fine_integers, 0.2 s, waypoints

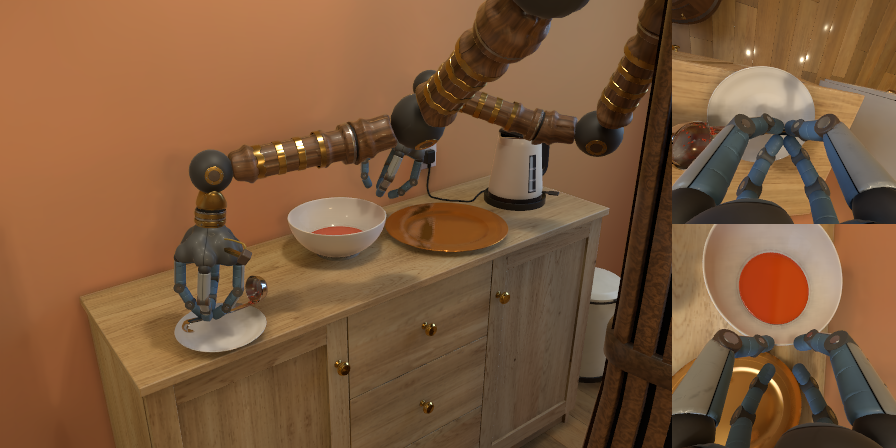R 694 -56 944, 26 35 -90, 68 -72 -9, 46, tips 0 -33 179, 33 0 179, 0 33 179, -33 0 179. L 601 539 866, -3 17 -99, -74 66 13, 11, tips 0 15 176, 16 2 177, -1 -16 176, -15 -3 176. Camera -401 1090 1526, 68 -61 -40, -68 -73 -3
69416,-5583,94400,-26590,-10284,-5456,4570,0,-3266,17886,3265,3,17884,-1,3264,17884,-3263,2,17884,60071,53932,86632,-12621,28208,2539,1103,0,1499,17631,1557,176,17664,-95,-1564,17644,-1470,-339,17620

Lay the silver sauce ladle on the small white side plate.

69418,-5611,94359,-26580,-10278,-5460,4615,0,-3272,17915,3302,3,17898,-1,3301,17898,-3300,2,17898,60062,53861,86033,-12628,28220,2495,8,0,1095,17425,785,21,17221,5,-859,17245,-682,-21,17212
